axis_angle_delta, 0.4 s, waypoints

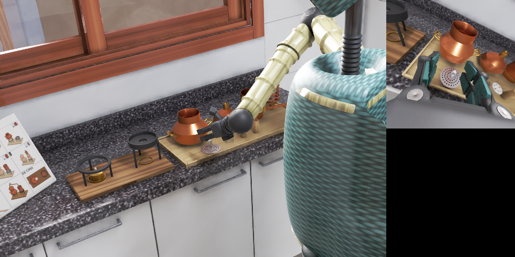R 701 -208 1040, 84 -21 -50, -21 -98 6, 58. Base. Camera -417 1027 1896, 62 -64 -45, -74 -66 -9

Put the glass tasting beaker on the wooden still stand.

position: -4.0 -11.3 -6.1; rotation: -0.08 -0.93 -0.37 16.5
base: 0.0 0.0 0.0
